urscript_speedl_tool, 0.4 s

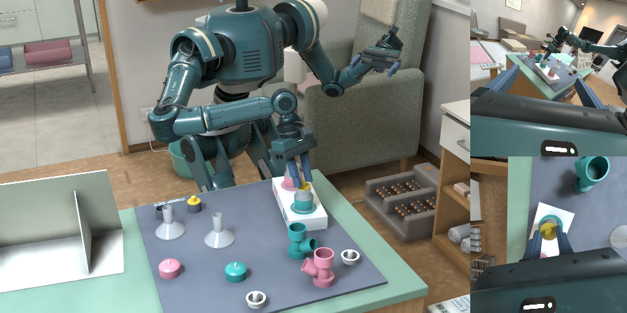R 128 762 1321, 19 95 -23, -78 0 -62, 29. L 380 621 1735, -50 7 -86, -87 -9 49, 110. Base. Camera 1673, -3 46 89, 100 6 0

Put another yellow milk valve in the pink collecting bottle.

speedl(in_tool([-0.096, 0.077, -0.039, -0.06, 0.00, 0.20]), a=5) # right
rq_move(172) # right
speedl(in_tool([0.000, 0.000, 0.000, 0.00, 0.00, 0.00]), a=5) # left
rq_move(0) # left
set_base([0.000, 0.000, 0.000])
